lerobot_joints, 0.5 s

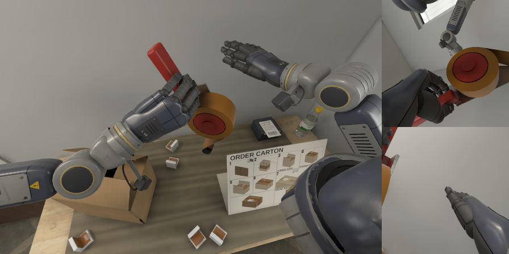R joints 97 67 -60 128 77 -56 9, 439 -310 550, 56 16 -82, 79 20 58, 28, tips 56 104 74, 26 140 101, 4 153 102, -18 145 98, -40 123 85. L joints 34 94 -100 127 -50 -34 73, 379 -131 607, 79 -61 -5, 52 71 -48, 16, tips 16 -31 124, 23 -61 125, 3 -62 125, -14 -62 121, -27 -60 109. Torso joints 783. Base. Head -20 50. Camera 102 -48 839, 60 -21 -77, -34 -94 -1
{"right_j1.pos": 96.9, "right_j2.pos": 66.9, "right_j3.pos": -59.9, "right_j4.pos": 128.2, "right_j5.pos": 77.3, "right_j6.pos": -55.9, "right_j7.pos": 9.5, "right_grip.pos": 29, "right_thumb_x.pos": 55.8, "right_thumb_y.pos": 104.1, "right_thumb_z.pos": 74.0, "right_index_x.pos": 26.0, "right_index_y.pos": 140.4, "right_index_z.pos": 100.8, "right_middle_x.pos": 4.3, "right_middle_y.pos": 153.2, "right_middle_z.pos": 101.8, "right_ring_x.pos": -17.6, "right_ring_y.pos": 145.2, "right_ring_z.pos": 97.6, "right_little_x.pos": -40.2, "right_little_y.pos": 122.6, "right_little_z.pos": 85.3, "left_j1.pos": 33.6, "left_j2.pos": 94.2, "left_j3.pos": -99.7, "left_j4.pos": 127.2, "left_j5.pos": -50.5, "left_j6.pos": -33.9, "left_j7.pos": 72.6, "left_grip.pos": 16, "left_thumb_x.pos": 15.7, "left_thumb_y.pos": -31.0, "left_thumb_z.pos": 124.1, "left_index_x.pos": 22.7, "left_index_y.pos": -61.4, "left_index_z.pos": 124.7, "left_middle_x.pos": 3.2, "left_middle_y.pos": -61.8, "left_middle_z.pos": 124.6, "left_ring_x.pos": -13.7, "left_ring_y.pos": -61.7, "left_ring_z.pos": 121.4, "left_little_x.pos": -26.7, "left_little_y.pos": -60.3, "left_little_z.pos": 108.9, "t1.pos": 782.5, "forward.pos": 0.0, "left.pos": 0.0, "turn_left.pos": 0.0, "pan.pos": -20.1, "tilt.pos": 50.0}

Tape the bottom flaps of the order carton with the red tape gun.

{"right_j1.pos": 98.7, "right_j2.pos": 65.9, "right_j3.pos": -59.7, "right_j4.pos": 127.9, "right_j5.pos": 79.8, "right_j6.pos": -55.9, "right_j7.pos": 6.5, "right_grip.pos": 29, "right_thumb_x.pos": 55.8, "right_thumb_y.pos": 104.3, "right_thumb_z.pos": 74.2, "right_index_x.pos": 26.3, "right_index_y.pos": 143.3, "right_index_z.pos": 97.0, "right_middle_x.pos": 3.8, "right_middle_y.pos": 152.7, "right_middle_z.pos": 102.5, "right_ring_x.pos": -18.3, "right_ring_y.pos": 145.0, "right_ring_z.pos": 97.6, "right_little_x.pos": -40.1, "right_little_y.pos": 122.6, "right_little_z.pos": 84.6, "left_j1.pos": 31.4, "left_j2.pos": 95.4, "left_j3.pos": -100.0, "left_j4.pos": 127.3, "left_j5.pos": -47.6, "left_j6.pos": -36.1, "left_j7.pos": 70.7, "left_grip.pos": 1, "left_thumb_x.pos": 19.3, "left_thumb_y.pos": -73.4, "left_thumb_z.pos": 101.9, "left_index_x.pos": 20.5, "left_index_y.pos": -42.1, "left_index_z.pos": 116.7, "left_middle_x.pos": 3.8, "left_middle_y.pos": -52.7, "left_middle_z.pos": 121.3, "left_ring_x.pos": -12.8, "left_ring_y.pos": -57.7, "left_ring_z.pos": 120.5, "left_little_x.pos": -27.5, "left_little_y.pos": -57.1, "left_little_z.pos": 108.1, "t1.pos": 782.7, "forward.pos": 5.1, "left.pos": 77.8, "turn_left.pos": 10.4, "pan.pos": -20.2, "tilt.pos": 50.0}
